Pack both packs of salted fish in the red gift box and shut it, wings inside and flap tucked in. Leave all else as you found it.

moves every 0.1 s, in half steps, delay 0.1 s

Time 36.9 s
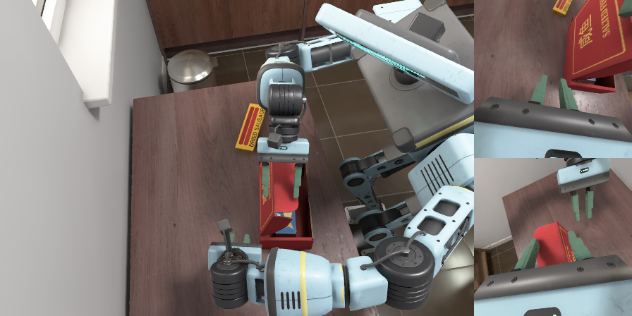C556 R518694355495573432400500507057e524690461 L491718342506570571600499491025e564671303

R541548497501500510500 L496540553
R532542497501500512500 L506542567
R522536498502500514500 L513540571
R514532498502500516500 L518530557
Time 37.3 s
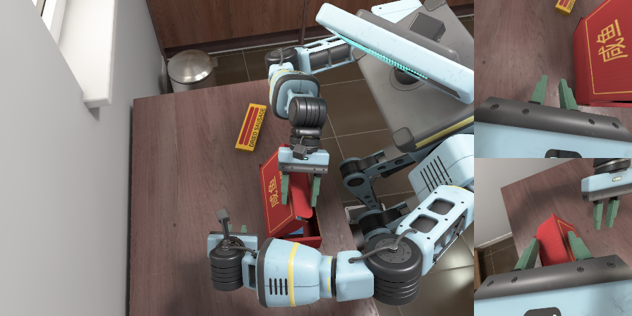C556 R528704354490573432401492507058e524694462 L490727354506571571600499492025e562673305

R506528498502500516500 L520520536
R494526500502500514500 L521510515
R484526500501500512500 L519504503
R473524501503500510500 L512500499
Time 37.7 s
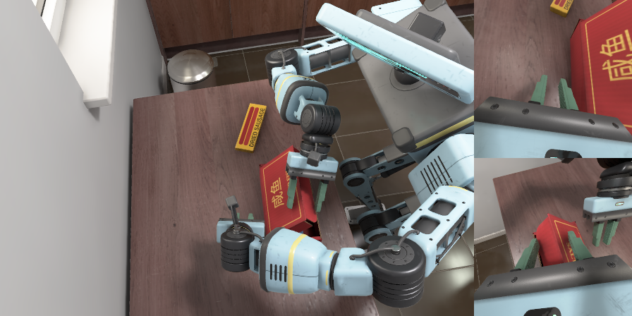C556 R530709354482571432402481506058e524696463 L495732363506571570600500492025e563672304

R468524503504502505490
R473516501
R482506501
R489502499500500500500
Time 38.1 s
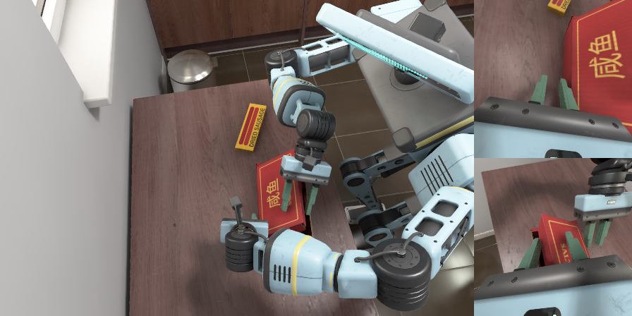C556 R526713354478571433403476506049e524697464 L496732363506571571600500492025e565672303

hold
R496502499
hold
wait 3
R498500501501496504500
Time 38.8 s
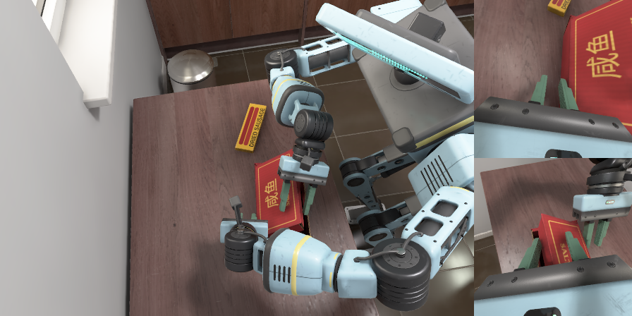C556 R525713354478571433403476506048e524697464 L496732363506571571600500492025e565672303

R500502500502490506500
R504510499502490508500
R506518500500492508500
R506526500501494510500
